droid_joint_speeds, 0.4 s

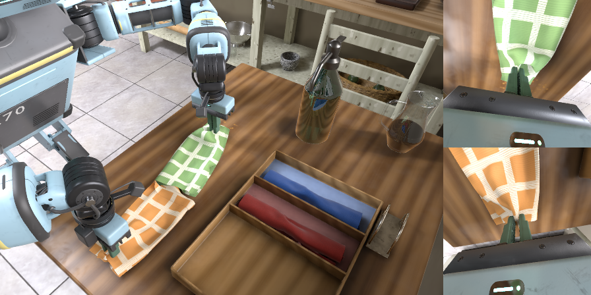R joints 124 25 -91 87 88 -92 -28, 568 -116 802, 0 -5 -100, 100 1 0, 10. L joints 135 58 -104 107 -88 86 145, 508 320 801, -1 5 -100, -99 -10 0, 2. Torso joints 283. Base. Camera 962 -244 1446, -43 56 -71, 80 60 0

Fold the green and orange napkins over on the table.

[-0.06, 0.07, 0.02, 0.02, 0.00, 0.08, -0.05, 0.95, 0.00, 0.00, 0.00, 0.00, 0.00, 0.00, 0.00, 0.96, 0.000, 0.000, 0.000, 0.000]
